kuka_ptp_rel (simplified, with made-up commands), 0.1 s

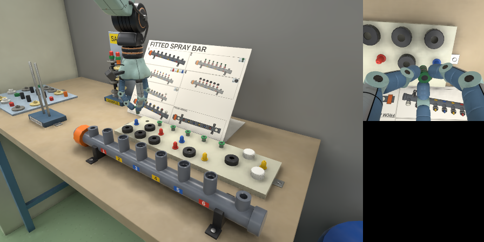R joints -19 43 74 -3 56 -43, 563 201 96, 0 0 -100, 45 90 0, 14, tips 0 -13 147, 13 8 147, -14 8 147. Torso joints 287. Base. Camera 118 -289 353, 73 52 -43, 58 -81 1

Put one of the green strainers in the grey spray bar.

PTP_REL {A1 0.00, A2 -3.88, A3 5.99, A4 -0.10, A5 -2.42, A6 0.64}
GRIP(0.0)
